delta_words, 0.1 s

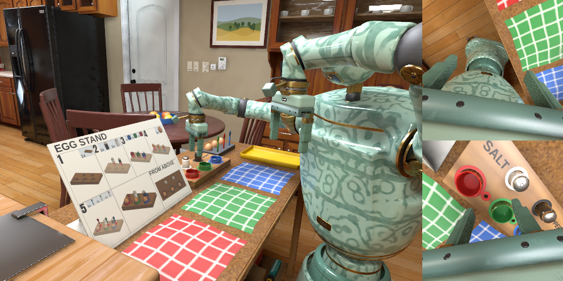R -48 353 1067, 0 100 -1, -48 0 88, 61. L 203 189 681, 0 100 0, -37 0 93, 110. Base. Camera 1252, 1 28 96, 100 -4 0

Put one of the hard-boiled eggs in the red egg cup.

R right 7 up 1 away 51 cw 2 open 1 L right 0 tipaway 0 B500500500
